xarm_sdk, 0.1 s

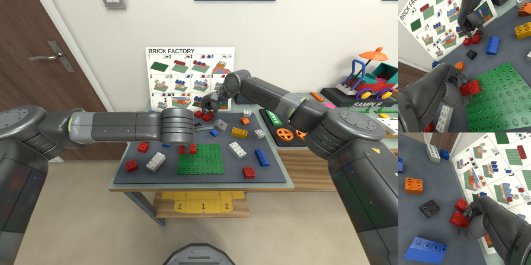R 693 -49 34, 0 0 -100, 70 72 0, 18, tips 15 24 124, 16 70 125, 6 44 74, -10 40 66, -21 39 60. L 491 45 47, 0 0 -100, -99 -15 0, 19, tips 15 -24 124, 19 -71 126, 6 -45 62, -10 -43 56, -22 -42 51. Base. Head 0 34. Camera 185 0 435, 70 0 -72, 0 -100 0
right.set_servo_cartesian([693.3, -49.3, 33.6, -179.9, -0.1, 135.9])
right.set_gripper_position(157)
right.move_thumb(15.3, 24.1, 124.1)
right.move_index(15.7, 69.8, 125.2)
right.move_middle(6.0, 43.7, 74.3)
right.move_ring(-9.6, 40.1, 66.1)
right.move_little(-21.3, 39.0, 59.7)
left.set_servo_cartesian([491.3, 44.8, 47.2, 179.8, 0.0, -81.6])
left.set_gripper_position(171)
left.move_thumb(14.6, -23.6, 124.0)
left.move_index(18.8, -70.9, 125.6)
left.move_middle(6.0, -45.0, 62.4)
left.move_ring(-9.9, -43.0, 55.7)
left.move_little(-22.3, -41.7, 51.3)
base.move(0.0, 0.0, 0.0)
head.move(-0.1, 34.1)

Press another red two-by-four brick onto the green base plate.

right.set_servo_cartesian([693.4, -49.1, 32.4, -179.9, -0.1, 135.9])
right.set_gripper_position(120)
right.move_thumb(15.3, 26.1, 124.1)
right.move_index(15.7, 66.8, 125.2)
right.move_middle(7.0, 43.7, 74.3)
right.move_ring(-10.6, 40.1, 66.2)
right.move_little(-21.3, 39.0, 58.7)
left.set_servo_cartesian([507.3, 58.5, 70.1, 179.7, 0.0, -82.0])
left.set_gripper_position(203)
left.move_thumb(14.6, -19.6, 124.0)
left.move_index(17.8, -72.9, 125.6)
left.move_middle(6.0, -44.0, 65.4)
left.move_ring(-9.9, -41.0, 57.7)
left.move_little(-22.3, -40.7, 53.3)
base.move(0.0, 0.1, 0.0)
